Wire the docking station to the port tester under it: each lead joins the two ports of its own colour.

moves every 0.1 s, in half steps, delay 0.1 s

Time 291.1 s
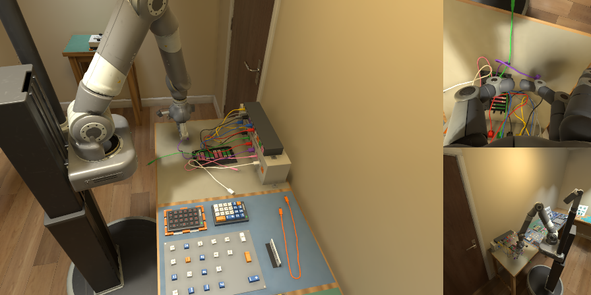C543 R467699487500600501458499591008t500483658i530624657m500515660r470625657e455544437

R502502546502426501500
R501502543502432501500
R500502538502440501500
R501500529500454500500
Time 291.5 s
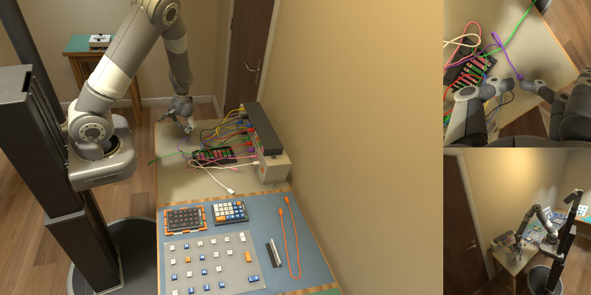C543 R467699497498600501416497554008t500483658i530623658m500515660r470625657e463549438

R501500517500470500500
R499500509500484500500
hold
hold
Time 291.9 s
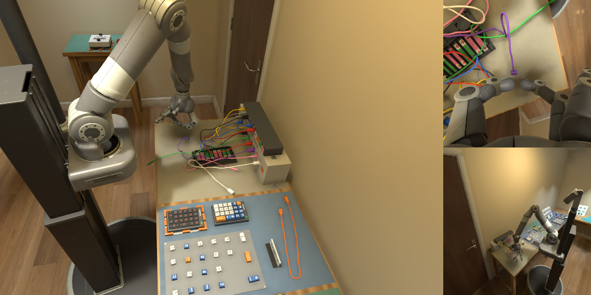C543 R467699501497600500405497531008t500483658i530623658m500515660r470625657e466552440

hold
hold
R502504504493500503500
R504508509484498506500
R508514514479498508500
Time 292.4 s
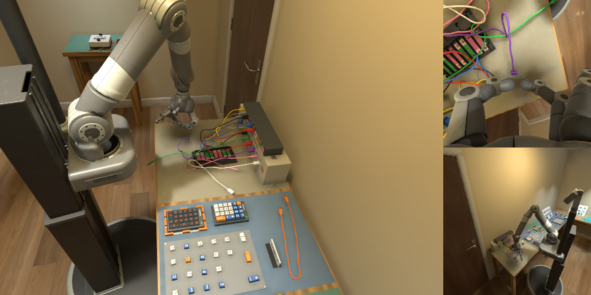C543 R467699501497600498405497531008t500483658i530623658m500515660r470625657e467553441

R508514517474498507500
R506514516471496508500
R505516518473496509500
R506516516473496509500
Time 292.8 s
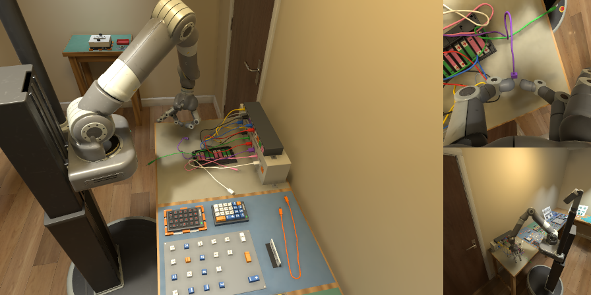C543 R469702504491597479404497529008t500483658i530623658m500515660r470625657e472563451

R508514514471496508500
R506516516472496506500
R506516516472496506500
R505516515472496506500
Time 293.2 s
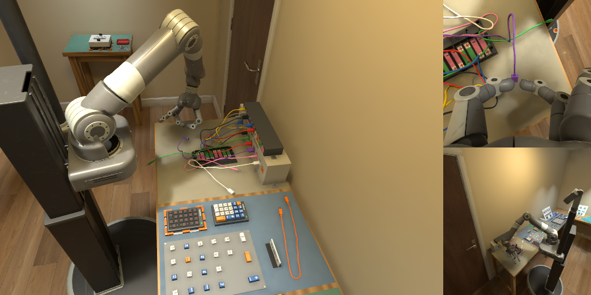C543 R470706507486590459404497527008t500483658i530623658m500515660r470625657e473576464

R506516513472496506500
R506516513471496508500
R504520512472496506500
R499530494479498503500
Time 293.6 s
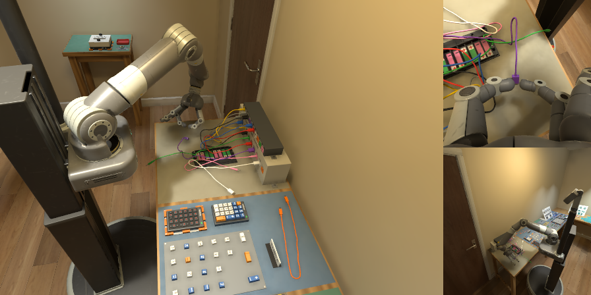C543 R471709510482578440403497525008t500483658i530623658m500515660r470625657e471591477

R494540475486498503500
R492540464
R490536468498500499500
R492524476
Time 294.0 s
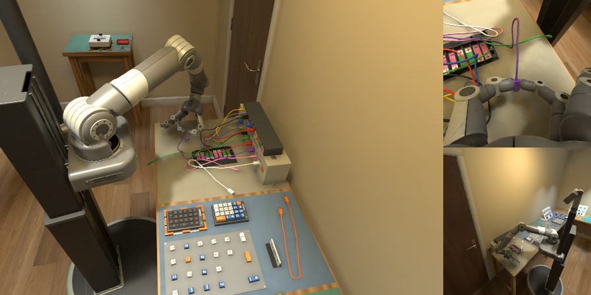C543 R470716506481570432403497523008t500483658i530623658m500515660r470625657e469601482

R495514485
hold
hold
R500500500
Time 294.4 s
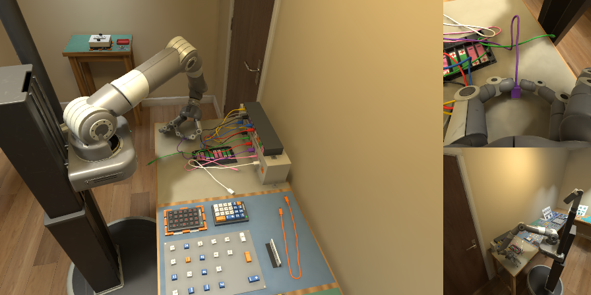C543 R469720502482570431403498524008t500483658i530623658m500515660r470625657e471601481

hold
Rt500499500
hold
hold
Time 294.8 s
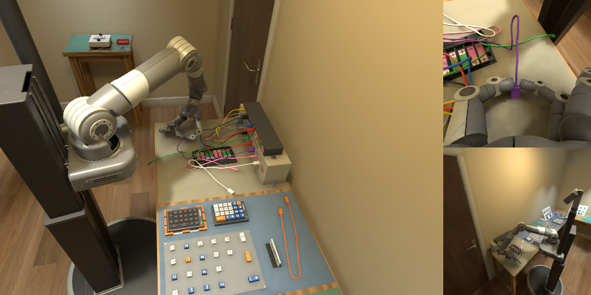C543 R469720502482570431403498524008t500483658i530623658m500515660r470625657e471601481

hold
R501498498t500505500m500495500
R501496498
R501490498t500505500m500495500
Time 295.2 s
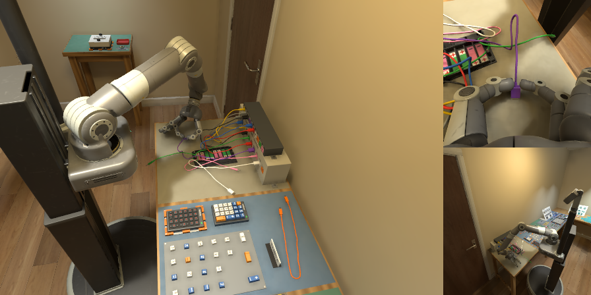C543 R469720502482571432403498524005t500484658i530623658m500513660r470625657e471601481

R500484500t500504500m500495500
R498482499506502499500t500504500
R499482497511504498500t500501499i500501499m500497499
R502480497517506496500t500504497i500495504m500493496r500494506
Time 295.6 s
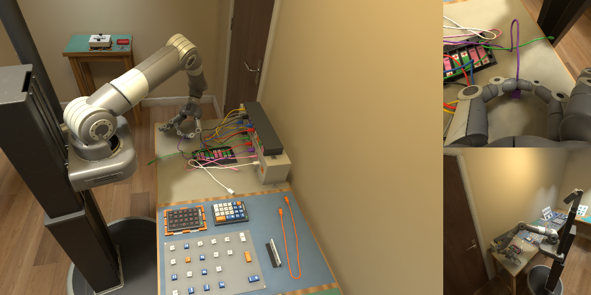C543 R469717502482572433403498524000t500488658i530623658m500509661r470625657e471598480

R501480498517506496500t500502499i500493506m500496498r500493506
R501482498514506497500t500502499r500492506
R498486499511504498500r500496503
hold
